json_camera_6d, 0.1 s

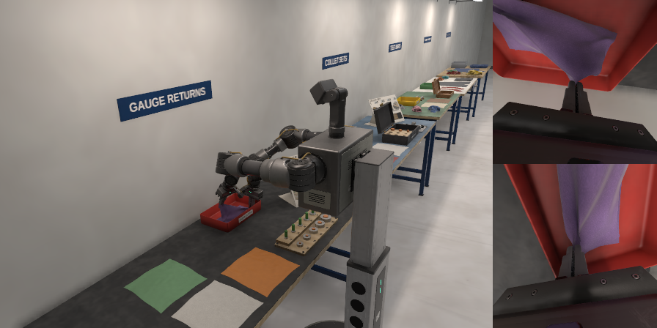R 29 247 2095, -9 90 43, -81 -32 50, 2. L -137 211 1993, -32 71 63, -69 28 -67, 2. Base. Camera 985, -5 -94 -34
{"right": {"position": [0.029, 0.247, 2.095], "rotation": [-0.583, 0.303, -0.754, -0.807, -0.318, 0.497], "gripper": 0.002}, "left": {"position": [-0.137, 0.211, 1.993], "rotation": [0.652, 0.647, -0.395, -0.687, 0.285, -0.669], "gripper": 0.002}, "base": [0.000, 0.000, 0.000]}

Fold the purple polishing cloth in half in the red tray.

{"right": {"position": [0.029, 0.247, 2.095], "rotation": [-0.584, 0.303, -0.753, -0.807, -0.317, 0.498], "gripper": 0.003}, "left": {"position": [-0.135, 0.208, 1.989], "rotation": [0.658, 0.641, -0.394, -0.683, 0.288, -0.672], "gripper": 0.003}, "base": [0.000, 0.000, -0.001]}
